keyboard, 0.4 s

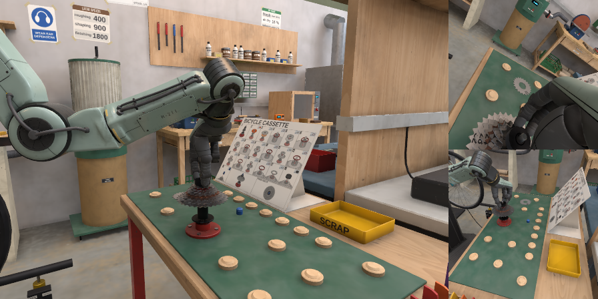R -54 194 696, 1 100 1, -28 0 96, 31, tips 20 31 148, 31 81 150, 8 81 150, -13 51 67. Base. Camera 340, 0 18 98, 100 0 0

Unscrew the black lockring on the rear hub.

> q3 z2 thumb -1 -16 4 index 2 11 3 middle 0 9 2
